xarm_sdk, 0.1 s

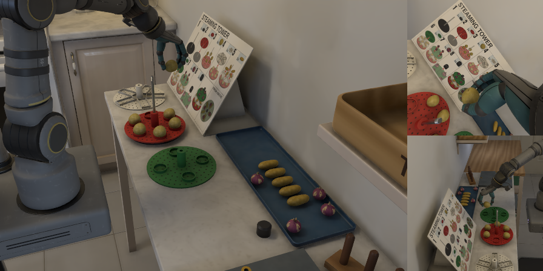R 428 260 215, 0 -1 -100, 98 20 0, 33, tips 13 15 105, 18 61 105, 3 60 106. Base. Camera 145 -779 639, 29 80 -53, 94 -34 1
arm.set_servo_cartesian([427.6, 260.0, 215.2, 179.9, 0.4, 101.7])
arm.set_gripper_position(343)
arm.move_thumb(12.7, 15.2, 104.6)
arm.move_index(17.6, 61.0, 105.4)
arm.move_middle(3.0, 59.6, 105.6)
base.move(0.0, 0.0, 0.0)

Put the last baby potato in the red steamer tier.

arm.set_servo_cartesian([390.3, 300.9, 175.0, 180.1, 0.0, 101.7])
arm.set_gripper_position(185)
arm.move_thumb(13.1, 22.4, 103.8)
arm.move_index(17.4, 56.5, 104.7)
arm.move_middle(3.1, 57.3, 105.1)
base.move(0.0, -0.1, 0.0)
